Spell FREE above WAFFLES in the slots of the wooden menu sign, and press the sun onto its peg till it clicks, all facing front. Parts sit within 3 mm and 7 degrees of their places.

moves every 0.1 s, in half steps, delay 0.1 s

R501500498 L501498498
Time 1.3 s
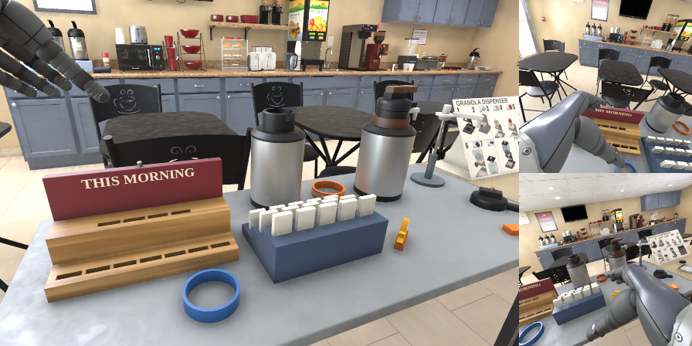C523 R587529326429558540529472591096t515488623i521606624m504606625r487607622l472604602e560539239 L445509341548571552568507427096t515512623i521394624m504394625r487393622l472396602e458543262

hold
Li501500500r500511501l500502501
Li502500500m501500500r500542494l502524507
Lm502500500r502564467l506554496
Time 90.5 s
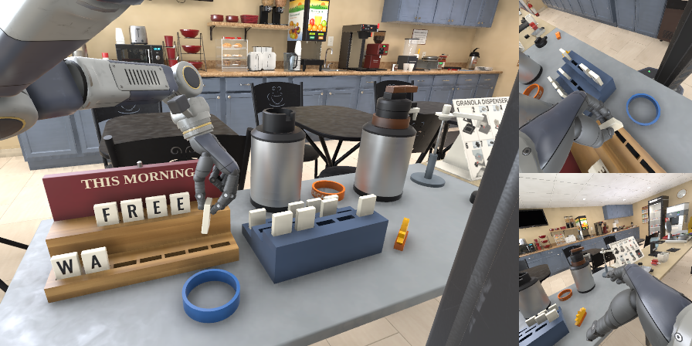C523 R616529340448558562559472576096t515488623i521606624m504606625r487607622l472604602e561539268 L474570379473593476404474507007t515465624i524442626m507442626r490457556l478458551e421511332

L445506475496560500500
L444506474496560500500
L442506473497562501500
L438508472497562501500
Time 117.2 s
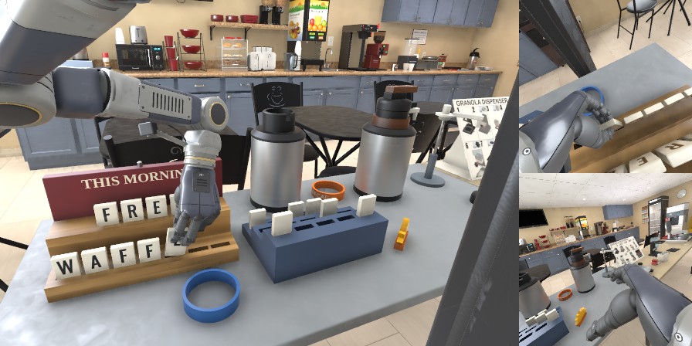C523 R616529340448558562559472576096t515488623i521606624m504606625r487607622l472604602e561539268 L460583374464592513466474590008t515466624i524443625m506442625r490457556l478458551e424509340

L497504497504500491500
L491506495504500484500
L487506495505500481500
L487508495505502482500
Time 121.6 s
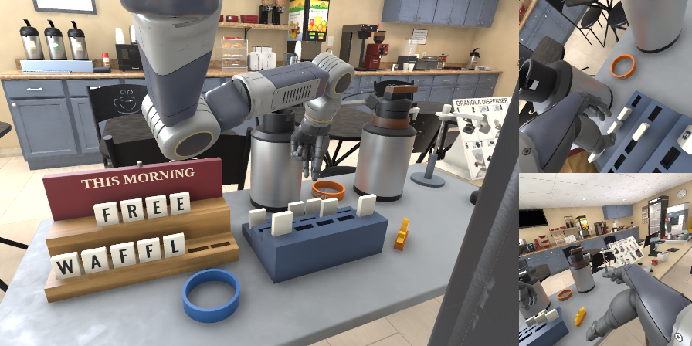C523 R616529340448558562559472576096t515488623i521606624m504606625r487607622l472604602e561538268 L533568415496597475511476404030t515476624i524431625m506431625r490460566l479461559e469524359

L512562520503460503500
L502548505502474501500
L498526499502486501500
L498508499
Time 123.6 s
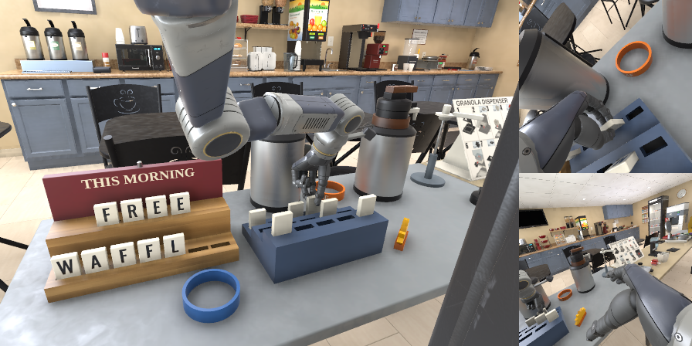C523 R616529340448558562559472576096t515488623i521606624m504606625r487607622l472604602e561539268 L535585419501597476536478410010t515468624i524443625m506442625r490460566l479461559e480524360

L499418497501530498500i498507498m500505498l501499497
L499412497501550498500m499506497r500500497e459484512
L486420491501560498500i498508497r500500497l501499498e446486507
L475434482501562496500l500500498e440496494
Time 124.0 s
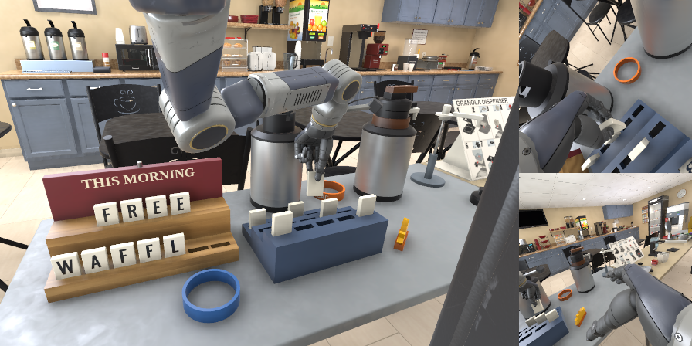C523 R616529340447558562559472576096t515488623i521606624m504606625r487607622l472604602e561539268 L535568419495597478509478403007t515465624i524443626m506442625r490460563l479460556e474522362

L463456473500562496500m500505498r500500497l500500498e435506479
L455476468500562496500e433510468
L451490466500560496500r500500497l500499498
L451500466499560497500
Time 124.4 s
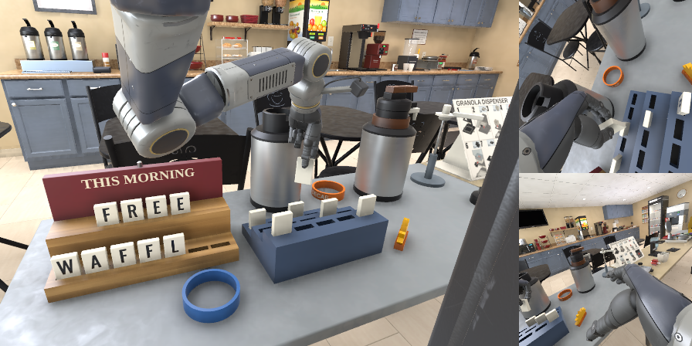C523 R616529340448558562559472576096t515488623i521606624m504606625r487607622l472604602e561539268 L526559413489598482464479409007t515466624i524444626m506442625r490460560l479460554e460523358

L452508469499562497500
L456510470499562497500t502489497r499499498l500499498
L456510470497562497500e458498471
L456512470497562497500e460492476
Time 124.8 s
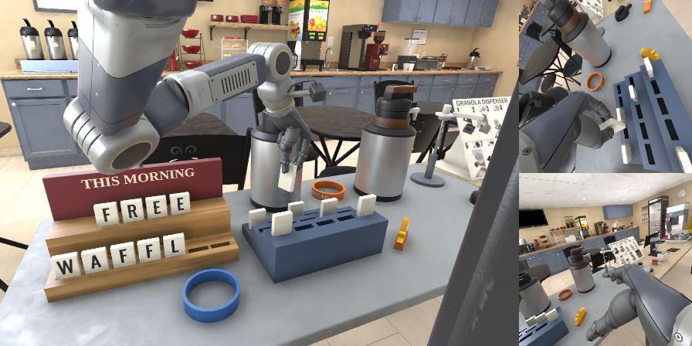C523 R616529340448558562559472576096t515488623i521606624m504606625r487607622l472604602e561539268 L516561407484598488426480435007t515466624i524444626m506442625r490459557l478459552e449525348

L456512470497562497500r500498499
L456512470496562499500
L456512470498562499500
L456512470498562499500
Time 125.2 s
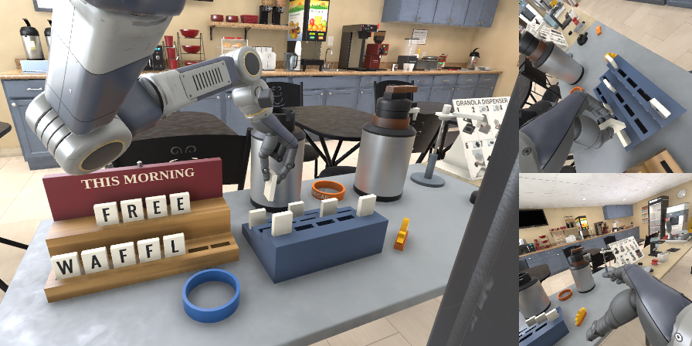C523 R616529340448558562559472576096t515488623i521606624m504606625r487607622l472604602e561538268 L506564401482598494405481476007t515466624i524444626m506442625r490458556l478459551e441524344

L456512470496562499500
L456512470496562499500
L454514470496562500500e481480505
L454514470496562500500e480478507
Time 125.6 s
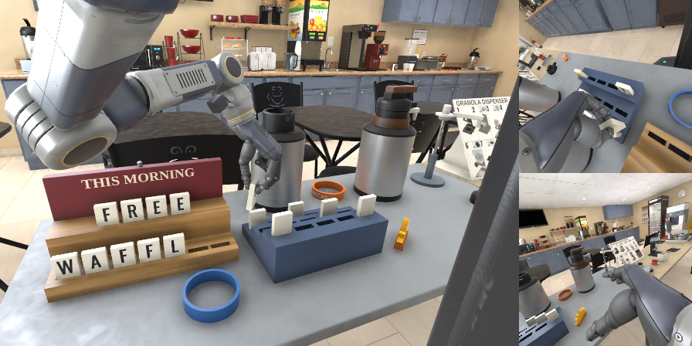C523 R616529340448558562559472576096t515488623i521606624m504606625r487607622l472604602e561538268 L496567394482598501404482522007t515466624i524444626m506442625r490457556l478459551e437522342

L453512467496562500500
L449514466496560500500
L445516464497560501500
L443518463497562501500
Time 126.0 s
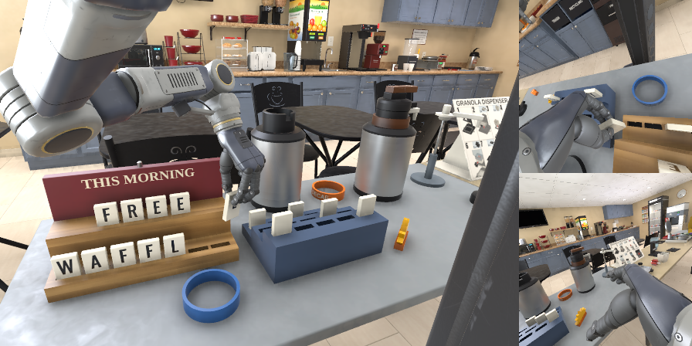C523 R616529340448558562559472576096t515488623i521606624m504606625r487607622l472604602e561539268 L485570388484598507425483564007t515466624i524444626m506442625r490457556l478459551e433518343

L440522460497560503500
L440530460497556503500e477484487
L456532470497544501500e484488492
L474530484499528502500e494496498
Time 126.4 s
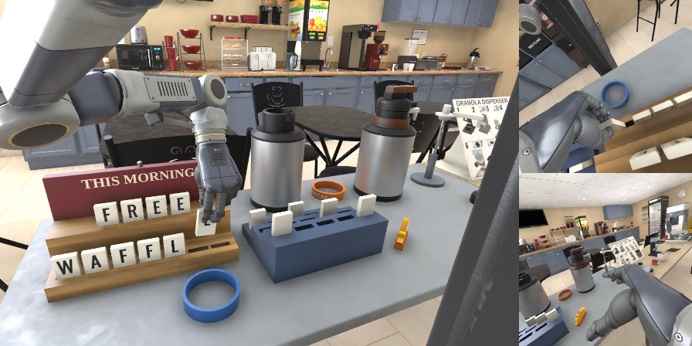C523 R616529340448558562559472576096t515488623i521606624m504606625r487607622l472604602e561539268 L472576380486598511459484590007t515466624i524444626m506442625r490457556l478459551e428515340

L490518492499514502500
Lt503490497i499508497
L503500499
hold
